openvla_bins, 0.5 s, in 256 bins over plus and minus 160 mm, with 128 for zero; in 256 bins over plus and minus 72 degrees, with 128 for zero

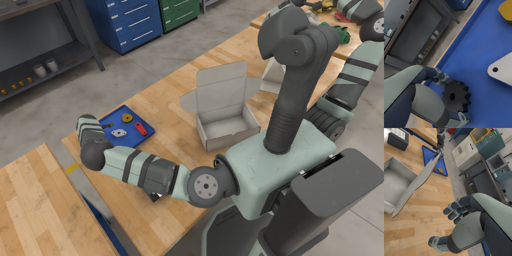R 316 -359 866, 7 65 76, -100 0 9, 44, tips 12 12 105, 18 68 105, 3 68 105, -11 68 102. L -438 48 1048, 7 64 76, 63 57 -53, 57, tips 12 -4 104, 20 -73 105, 5 -75 105, -8 -34 55. Base. Camera 814, -7 -64 -76

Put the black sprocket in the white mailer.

128 128 128 128 128 128 140 128 128 128 128 128 128 128 128 128 128 128 128 128 128 128 128 128 128 115 130 106 123 127 138 127 128 137 126 128 128 126 128 128 128
